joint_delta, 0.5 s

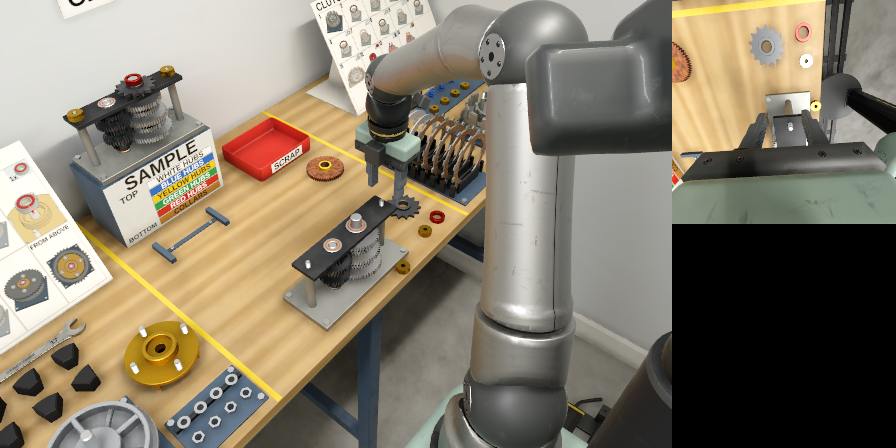R joints 52 23 21 105 -10 54 -116, 440 -275 144, 0 0 -100, -100 0 0, 50. Torso joints 547. Base. Camera -32 361 816, 49 -52 -70, -75 -66 -3

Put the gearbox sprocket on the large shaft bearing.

R517651464370461481454500
